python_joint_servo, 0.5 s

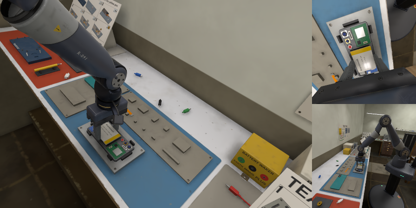R joints 52 49 91 3 42 -87, 339 -342 34, 1 5 -100, -54 84 4, 57. Torso joints 544. Base. Camera -75 -350 522, 72 -24 -65, -20 -97 14
arm.servo_j([0.905, 0.857, 1.587, 0.058, 0.730, -1.517])
arm.gripper.move(0.057)
torso.move(0.544)
base.move(0.000, 0.000, 0.000)

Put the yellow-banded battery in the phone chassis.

arm.servo_j([0.914, 0.878, 1.577, 0.058, 0.720, -1.526])
arm.gripper.move(0.052)
